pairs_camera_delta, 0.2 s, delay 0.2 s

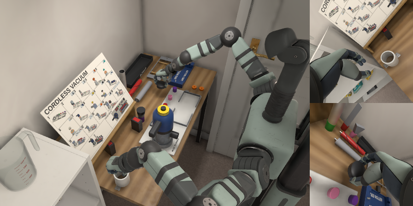R 35 -107 1502, 0 70 71, -81 -42 42, 46, tips 13 8 105, 20 66 105, 5 67 105, -8 35 47. L -135 260 996, 1 70 72, 91 28 -30, 26, tips 13 -20 105, 20 -58 106, 6 -58 105, -9 -34 55. Base. Camera 1092, 0 -70 -71

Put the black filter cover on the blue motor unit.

R: position x=-1 y=+10 z=-74 rotation rx=-0.5 ry=-11.8 rz=-12.1 grip=-14 thumb thumb_x=+1 thumb_y=+13 thumb_z=-1 index index_x=-1 index_y=-7 index_z=-1 middle middle_x=+0 middle_y=-7 middle_z=-1 ring ring_x=+0 ring_y=+1 ring_z=-1 | L: position x=+0 y=+0 z=+0 grip=+1 thumb thumb_x=+0 thumb_y=+0 thumb_z=+0 index index_x=+0 index_y=+0 index_z=+0 middle middle_x=+0 middle_y=+0 middle_z=+0 ring ring_x=+0 ring_y=+0 ring_z=+0 | base forward=+0 left=+0 turn_left=+0.0
